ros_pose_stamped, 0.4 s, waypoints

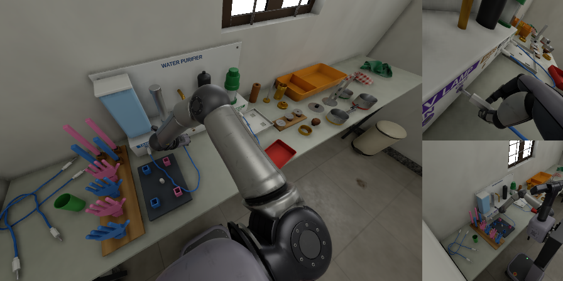R 556 -115 43, 35 0 -94, 0 -100 0, 4, tips 13 27 104, 13 50 106, 6 38 53, -9 36 47. Base. Head -29 53. Camera 116 -37 623, 53 -29 -80, -48 -87 0
pose: {position: {x: 0.5560, y: -0.1149, z: 0.0427}, orientation: {x: -0.984, y: 0.000, z: -0.180, w: 0.000}}
gripper: {position: 0.0039}
thumb: {thumb_x: 0.0127, thumb_y: 0.0274, thumb_z: 0.1044}
index: {index_x: 0.0131, index_y: 0.0501, index_z: 0.1055}
middle: {middle_x: 0.0056, middle_y: 0.0378, middle_z: 0.0530}
ring: {ring_x: -0.0087, ring_y: 0.0362, ring_z: 0.0471}
base: {forward: 0.0000, left: 0.0000, turn_left: 0.000}
head: {pan: -0.505, tilt: 0.924}

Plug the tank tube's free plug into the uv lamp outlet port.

pose: {position: {x: 0.5655, y: -0.1146, z: 0.0334}, orientation: {x: -0.978, y: 0.001, z: -0.210, w: 0.001}}
gripper: {position: 0.0000}
thumb: {thumb_x: 0.0127, thumb_y: 0.0344, thumb_z: 0.1023}
index: {index_x: 0.0141, index_y: 0.0431, index_z: 0.1035}
middle: {middle_x: 0.0056, middle_y: 0.0378, middle_z: 0.0540}
ring: {ring_x: -0.0090, ring_y: 0.0355, ring_z: 0.0468}
head: {pan: -0.508, tilt: 0.924}
